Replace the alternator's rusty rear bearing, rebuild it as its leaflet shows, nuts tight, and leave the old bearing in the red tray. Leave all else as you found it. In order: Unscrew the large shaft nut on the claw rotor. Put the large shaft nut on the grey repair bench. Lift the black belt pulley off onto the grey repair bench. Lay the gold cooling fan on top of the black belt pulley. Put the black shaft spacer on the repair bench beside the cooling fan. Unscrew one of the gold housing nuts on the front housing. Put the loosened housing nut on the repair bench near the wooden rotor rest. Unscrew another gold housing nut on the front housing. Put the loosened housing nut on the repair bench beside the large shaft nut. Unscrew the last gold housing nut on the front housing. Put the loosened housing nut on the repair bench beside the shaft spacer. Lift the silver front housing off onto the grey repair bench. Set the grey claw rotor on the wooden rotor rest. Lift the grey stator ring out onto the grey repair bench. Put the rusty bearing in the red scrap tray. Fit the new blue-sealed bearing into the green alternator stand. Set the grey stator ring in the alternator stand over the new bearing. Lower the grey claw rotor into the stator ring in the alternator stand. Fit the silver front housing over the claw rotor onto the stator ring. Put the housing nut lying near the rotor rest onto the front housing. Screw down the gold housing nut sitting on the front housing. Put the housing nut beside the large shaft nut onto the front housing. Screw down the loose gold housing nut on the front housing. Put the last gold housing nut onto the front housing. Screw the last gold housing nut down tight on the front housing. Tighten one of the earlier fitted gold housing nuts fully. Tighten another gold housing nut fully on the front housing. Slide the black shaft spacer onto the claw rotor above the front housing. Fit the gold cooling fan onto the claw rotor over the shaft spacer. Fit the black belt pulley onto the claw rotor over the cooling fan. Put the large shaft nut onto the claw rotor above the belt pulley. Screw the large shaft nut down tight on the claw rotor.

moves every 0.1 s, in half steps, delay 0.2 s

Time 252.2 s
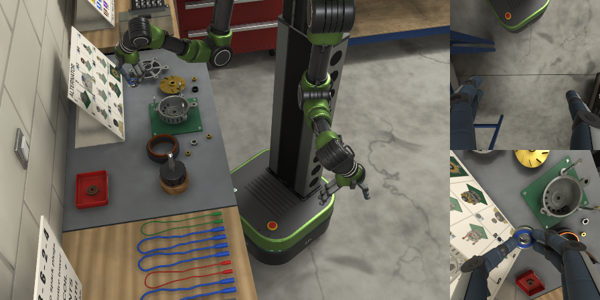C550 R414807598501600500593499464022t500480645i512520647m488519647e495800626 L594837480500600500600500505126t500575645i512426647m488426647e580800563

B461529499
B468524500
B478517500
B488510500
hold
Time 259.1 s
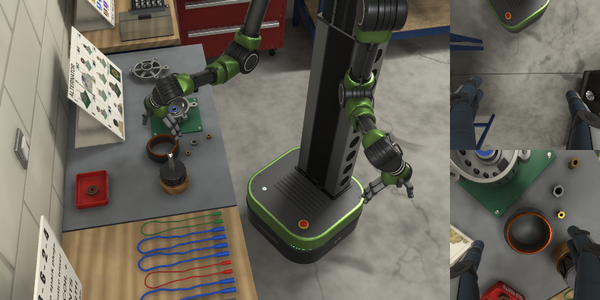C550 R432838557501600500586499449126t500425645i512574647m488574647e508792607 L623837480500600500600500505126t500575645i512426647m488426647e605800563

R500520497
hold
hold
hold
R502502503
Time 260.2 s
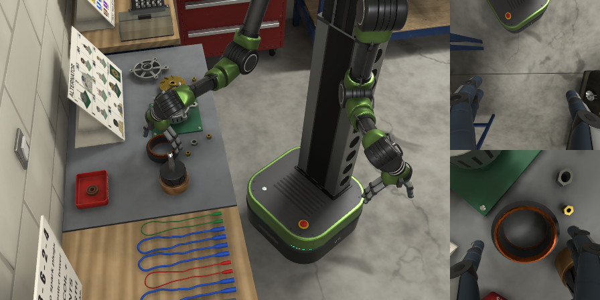C550 R432847554501600500586499449126t500425645i512574647m488574647e508792607 L623837480500600500600500505126t500575645i512426647m488426647e605800563

R501522502t500504500i500496500m500495500
R501512502t500505500i500495500
Rt500505500i500495500m500495500
Rt500505500i500495500m500496500
R501498502500502500500t500505500i500501500m500495500
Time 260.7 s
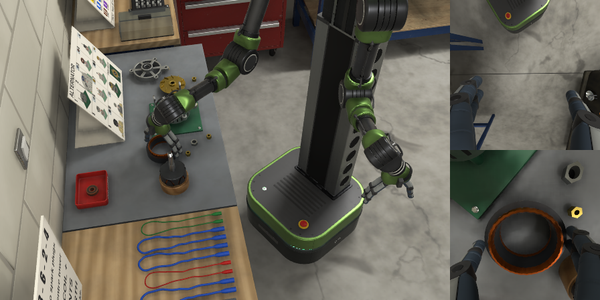C550 R432852554501600500586499449123t500429646i512570647m488570647e508792607 L623837480500600500600500505126t500575645i512426647m488426647e605800563

Rt500504501i500497501m500497501
Rt500513504i500489503m500490503
Rt500522504i500482503m500483504
Rt500525504i500481504m500480504
Rt500525503i500480503m500479503
hold
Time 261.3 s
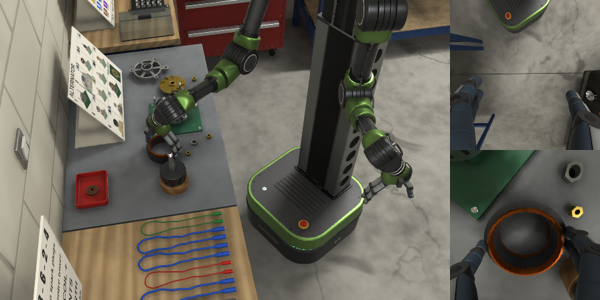C550 R432852554501600500585499448116t500434646i512567647m488567647e508792607 L623837480500600500600500505126t500575645i512426647m488426647e605800563

hold
R501488502
R502476503
R502454506
R501430509498498501500
R503408522
R507388537500496500500
R512384555500494500500
R515390570500492500500
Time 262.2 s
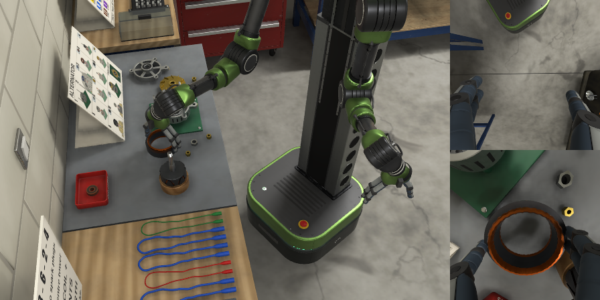C550 R433841556501600499586499449116t500434646i512567647m488567647e509793609 L623837480500600500600500505126t500575645i512426647m488426647e605800564

R517400583500490500500
R518410595500490500500
R520420601502490499500
R523432609502490499500
R523448611502488499500
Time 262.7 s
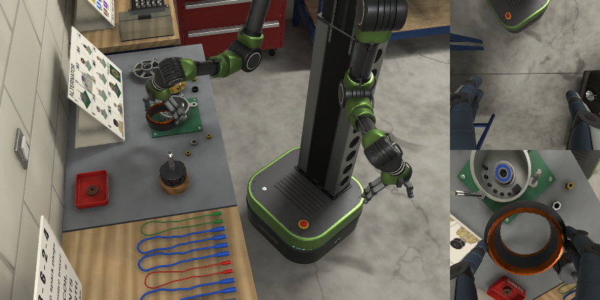C550 R436821573501600499589499454116t500434646i512567647m488567647e513797617 L623837480500600500600500505126t500575645i512426647m488426647e605800563

R523462611500488500500
R521484598500490500500
R517504579500492500500
R511520551
R507524527
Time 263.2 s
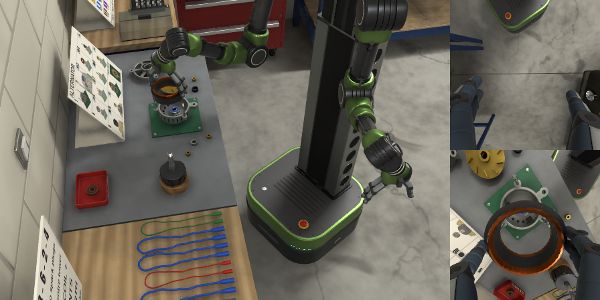C550 R440813595501600499592499462116t500434646i512567647m488567647e521800627 L623837480500600500600500505126t500575645i512426647m488426647e605800563

R505516511
R502506503
hold
hold
hold
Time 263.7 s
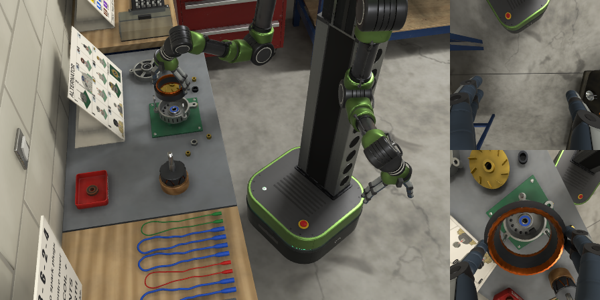C550 R441818600501600499593498463116t500434646i512567647m488567647e525800629 L623837480500600500600500505126t500575645i512426647m488426647e605800563

R504496502
R506502501
R506510501
R503520500
R503536500
R503552500
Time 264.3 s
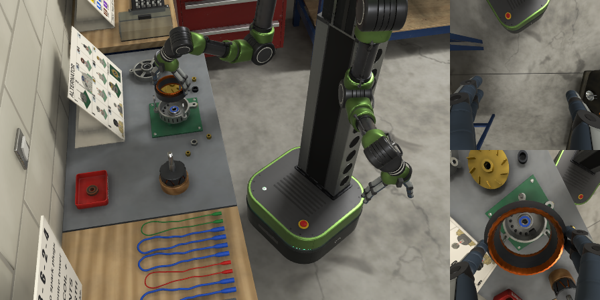C550 R441820600501600499593498463116t500434646i512567647m488567647e526801630 L623837480500600500600500505126t500575645i512426647m488426647e605800563

R503562500
R503560500
R503548500
R501534502
R501524502
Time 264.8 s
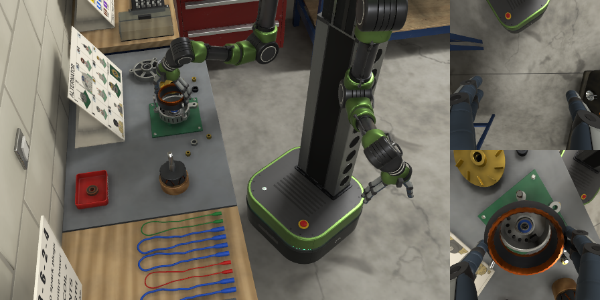C550 R441832600502600500593498463116t500434646i512567647m488567647e530801632 L623837480500600500600500505126t500575645i512426647m488426647e605800563

R501516502
R504510502
R503506500
hold
hold
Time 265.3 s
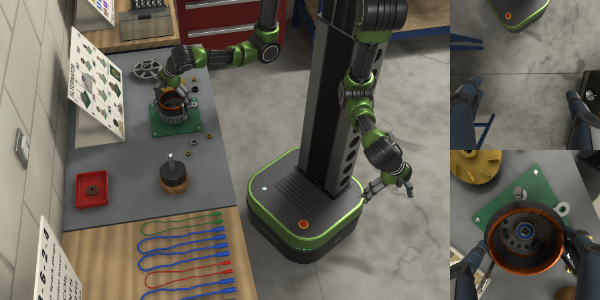C550 R441838600501600499593498463116t500434646i512567647m488567647e531801633 L623837480500600500600500505126t500575645i512426647m488426647e605800563

hold
R503500500t500512502i500490502m500490502
Rt500501500i500500501m500500501
Rt500499500i500501500m500501500
R501498502t500498500i500503500m500502500
R501488502t500497501i500503500m500503500
R501472502t500496501i500504500m500504500
R501448502t500496500i500502500
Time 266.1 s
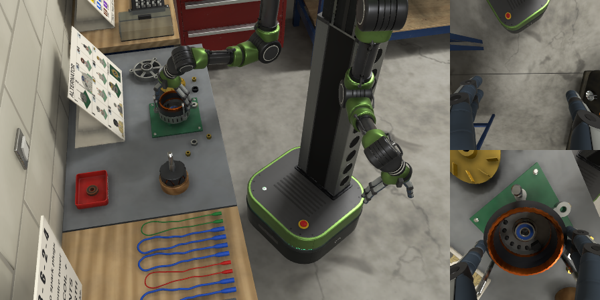C550 R441838600501600499593499463122t500430645i512570647m488570647e531801633 L623837480500600500600500505126t500575645i512426647m488426647e605800563

R503430500t500503500i500495500m500495500
R503422500t500511500i500488500m500488500
R503424493t500511500i500488500m500488500
R502434472t500511500i500489500m500489500
R502444444t500510500i500489500m500489500
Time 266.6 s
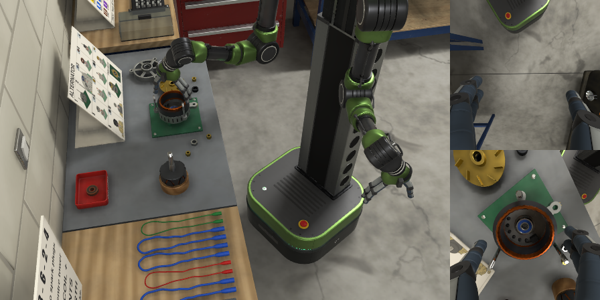C550 R441826600501600499593499463113t500434646i512564647m488564647e527801631 L623837480500600500600500505126t500575645i512426647m488426647e605800563

R503450414t500511500i500489500m500489500
R504456392t500510500i500489500m500489500
R505464379499500498500t500510500i500489500m500489500
R505470372t500510500i500489500m500489500
R505474369499500498500t500511500i500488500m500488500
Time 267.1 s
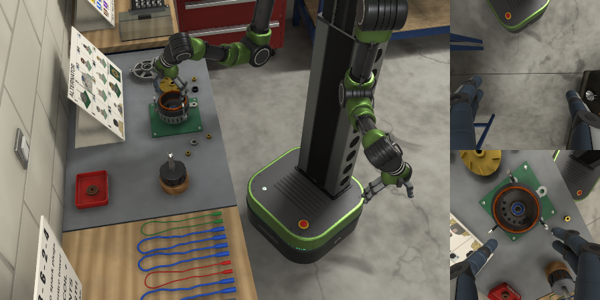C550 R441815584501600500593499463081t500450646i512548647m488548647e518799622 L623837480500600500600500505126t500575645i512426647m488426647e605800563

R504476367499500498500t500511500i500488500m500488500
R505480369t500512500i500488500m500488500
R504484367499500498500t500512500i500488500m500488500
R506486366t500503499i500498499m500498499
R506490366t500508498i500494499m500494499
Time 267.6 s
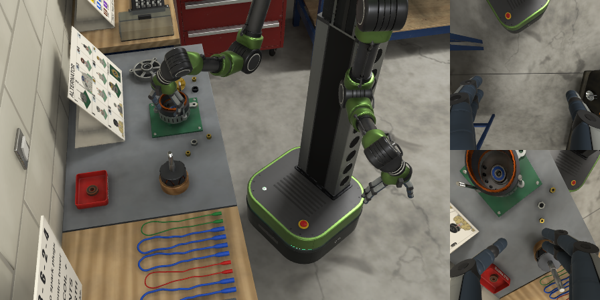C550 R442810556502600500593498463047t500466646i512531647m488531647e509792605 L623837480500600500600500505126t500575645i512426647m488426647e605800563

R505494369496500498500t500505500i500496500m500496500
R504498374t500507498i500495499m500495499
R505504389t500513496i500489497m500489497
R504510409t500502500i500498500m500498500
R504518440t500507498i500494499m500494499
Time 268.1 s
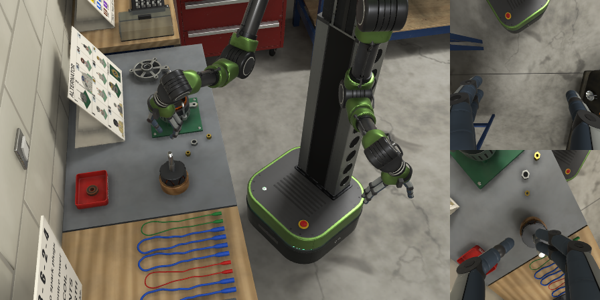C550 R443809528504600499593496463030t500476644i512523646m488523646e503781587 L623837480500600500600500505126t500575645i512426647m488426647e605800563

R502520469t500494503i500504502m500504502
R502516489t500495502
hold
hold
hold
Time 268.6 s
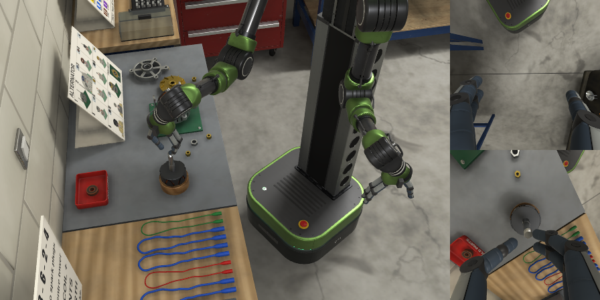C550 R443813517504600498593496463027t500477645i512522646m488521646e502777582 L623837480500600500600500505126t500575645i512426647m488426647e605800564

hold
R503502505
R506506505
R508514504
R505524504
R502542503
